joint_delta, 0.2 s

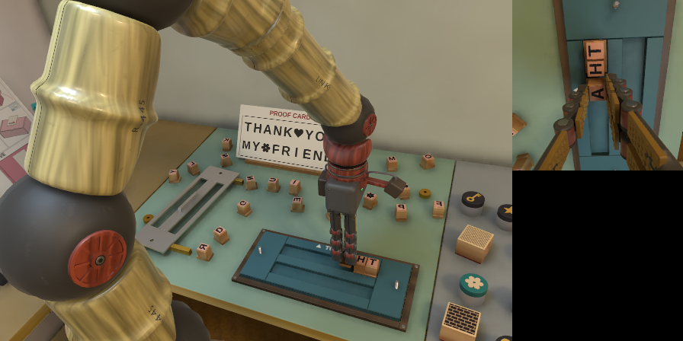R joints 37 -8 32 115 0 41 -108, 351 -243 61, 0 0 -100, -95 33 0, 21. Torso joints 132. Base. Camera -248 -199 675, 81 14 -57, 10 -99 -11

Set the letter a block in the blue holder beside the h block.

R504506503497500494497497 B500500500
